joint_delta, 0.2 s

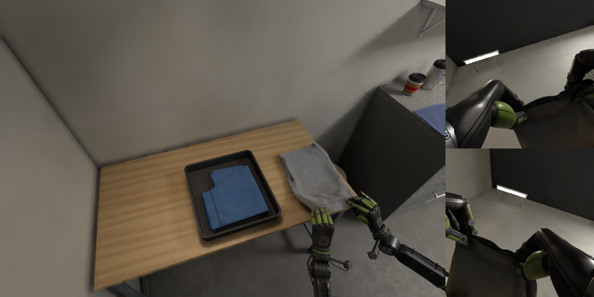R joints -3 23 -28 104 28 35 -11, 470 -91 122, 91 42 -4, 3 1 100, 0, tips 14 36 124, 21 51 126, 1 50 126, -12 47 122, -27 88 110. L joints -6 7 -24 103 7 30 -1, 467 34 125, 91 -42 -3, -4 0 -100, 0, tips 15 -37 126, 21 -52 126, 3 -52 127, -13 -47 122, -28 -49 109. Torso joints 382. Base. Camera 148 519 1029, 64 -16 -75, -28 -96 -4

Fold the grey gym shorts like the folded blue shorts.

R500502497496501506499500t507544474i497472485m504487493r500500500l500500500 L500500500493498508502499t507451470i497528485m503518490r500500500l500499500 T524 B500500500
